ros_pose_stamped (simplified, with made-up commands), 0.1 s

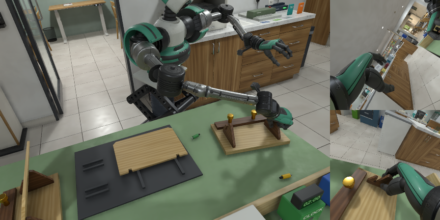R 641 -93 56, -20 26 -95, 70 71 5, 3, tips 15 37 124, 24 55 125, 5 56 125, -10 43 56, -22 41 51. L 564 227 212, 79 -6 -61, -52 47 -72, 77, tips 15 -1 125, 24 -92 125, 6 -92 125, -10 -40 66, -21 -39 60. Base. Camera 774 -936 665, -54 64 -55, 79 60 -8
right_pose: {position: {x: 0.6407, y: -0.0927, z: 0.0560}, orientation: {x: -0.372, y: -0.914, z: -0.083, w: 0.142}}
right_gripper: {position: 0.0033}
right_thumb: {thumb_x: 0.0152, thumb_y: 0.0373, thumb_z: 0.1237}
right_index: {index_x: 0.0236, index_y: 0.0554, index_z: 0.1253}
right_middle: {middle_x: 0.0048, middle_y: 0.0558, middle_z: 0.1250}
right_ring: {ring_x: -0.0104, ring_y: 0.0431, ring_z: 0.0563}
right_little: {little_x: -0.0220, little_y: 0.0415, little_z: 0.0513}
left_pose: {position: {x: 0.5641, y: 0.2266, z: 0.2122}, orientation: {x: -0.451, y: 0.776, z: -0.250, w: 0.363}}
left_gripper: {position: 0.0766}
left_thumb: {thumb_x: 0.0149, thumb_y: -0.0007, thumb_z: 0.1245}
left_index: {index_x: 0.0238, index_y: -0.0922, index_z: 0.1250}
left_middle: {middle_x: 0.0062, middle_y: -0.0925, middle_z: 0.1253}
left_ring: {ring_x: -0.0095, ring_y: -0.0399, ring_z: 0.0658}
left_little: {little_x: -0.0215, little_y: -0.0388, little_z: 0.0595}
base: {forward: 0.0000, left: 0.0000, turn_left: 0.000}

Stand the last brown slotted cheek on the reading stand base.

right_pose: {position: {x: 0.6391, y: -0.0921, z: 0.0440}, orientation: {x: -0.371, y: -0.914, z: -0.078, w: 0.145}}
right_gripper: {position: 0.0000}
right_thumb: {thumb_x: 0.0203, thumb_y: 0.0737, thumb_z: 0.1039}
right_index: {index_x: 0.0196, index_y: 0.0354, index_z: 0.1163}
right_middle: {middle_x: 0.0047, middle_y: 0.0378, middle_z: 0.1150}
right_ring: {ring_x: -0.0107, ring_y: 0.0426, ring_z: 0.0558}
right_little: {little_x: -0.0213, little_y: 0.0407, little_z: 0.0519}
left_pose: {position: {x: 0.5663, y: 0.2268, z: 0.2111}, orientation: {x: -0.451, y: 0.777, z: -0.250, w: 0.362}}
left_gripper: {position: 0.0768}
left_thumb: {thumb_x: 0.0148, thumb_y: -0.0005, thumb_z: 0.1245}
left_middle: {middle_x: 0.0061, middle_y: -0.0929, middle_z: 0.1252}
left_ring: {ring_x: -0.0096, ring_y: -0.0398, ring_z: 0.0658}
left_little: {little_x: -0.0213, little_y: -0.0387, little_z: 0.0595}
base: {forward: 0.0000, left: -0.0001, turn_left: 0.000}
